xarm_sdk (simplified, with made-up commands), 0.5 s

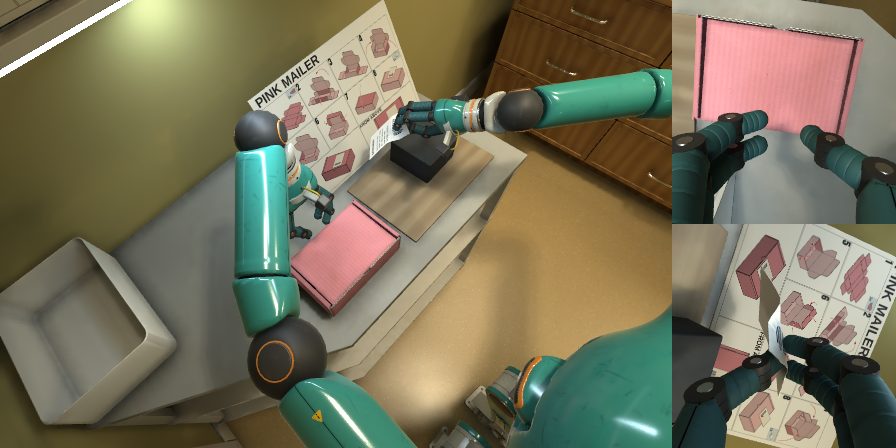R 643 -226 186, 82 30 -49, 35 41 84, 0, tips 0 -8 145, 12 7 147, -12 5 147. L 605 65 173, -19 -6 -98, -14 99 -4, 25, tips 0 22 146, 12 -21 146, -12 -21 146. Base. Camera 291 210 792, 40 -25 -88, -68 -73 -10
right.set_servo_cartesian([643.0, -225.9, 185.8, 120.0, 13.5, 117.4])
right.set_gripper_position(0)
right.move_thumb(0.0, -7.6, 145.2)
right.move_index(11.5, 6.9, 146.8)
right.move_middle(-11.5, 5.3, 146.8)
left.set_servo_cartesian([605.3, 64.7, 172.8, -177.9, -11.2, -172.5])
left.set_gripper_position(172)
left.move_thumb(0.0, 21.9, 145.5)
left.move_index(11.5, -20.6, 146.4)
left.move_middle(-11.5, -20.8, 146.3)
base.move(0.0, 0.0, 0.0)

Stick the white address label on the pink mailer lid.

right.set_servo_cartesian([590.7, -105.3, 186.3, 120.1, 15.4, 92.4])
right.move_thumb(0.0, -2.6, 143.7)
right.move_index(11.5, 3.8, 145.3)
right.move_middle(-11.5, 2.9, 145.8)
left.set_servo_cartesian([616.6, 67.4, 173.2, -177.6, -11.1, -178.3])
left.set_gripper_position(175)
left.move_thumb(0.0, 22.0, 145.5)
left.move_index(11.5, -21.0, 146.5)
left.move_middle(-11.5, -21.4, 146.3)
base.move(-0.1, -0.1, 0.0)
